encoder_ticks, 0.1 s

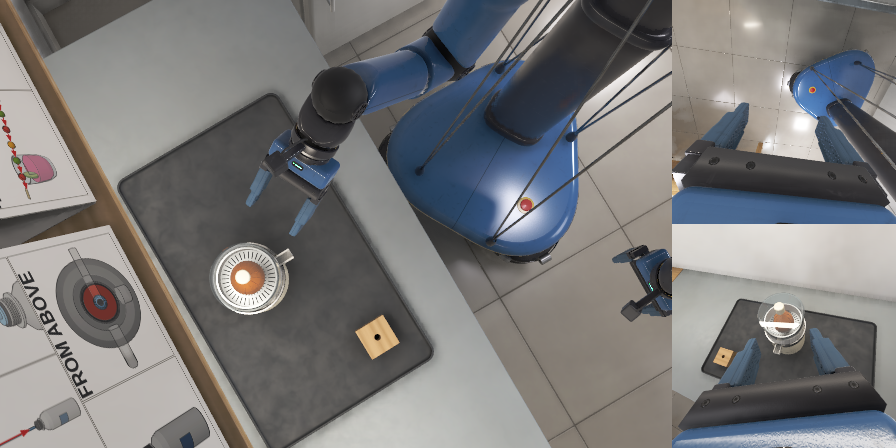R joints 23 2 138 14 -93 168, 509 -337 284, 75 -5 -65, -7 -100 0, 70. L joints 17 -25 131 0 -104 131, 274 273 56, 3 1 -100, -54 -84 -2, 94. Torso joints 787. Base. Camera 577 -200 1354, -9 -5 -99, -51 86 1
2307,2076,3616,2209,994,3958,70,2236,1763,3541,2050,860,3538,94,787,0,0,2048

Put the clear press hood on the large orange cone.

2317,2064,3647,2212,966,3962,70,2235,1764,3540,2049,860,3538,94,787,0,0,2048
